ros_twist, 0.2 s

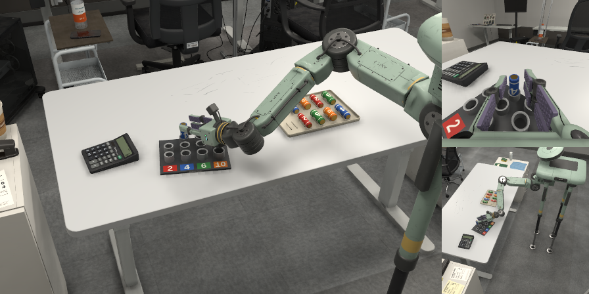R 702 510 84, 86 42 -28, 43 -90 0, 33. Base. Camera -512 848 956, 75 -27 -61, -35 -94 -1

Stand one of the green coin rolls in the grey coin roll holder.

twist: {linear: {x: 0.000, y: -0.107, z: 0.116}, angular: {x: -0.13, y: 0.39, z: -0.12}}
gripper: {position: 0.033}
cmd_vel: {linear: {x: 0.000, y: 0.000}, angular: {z: 0.00}}
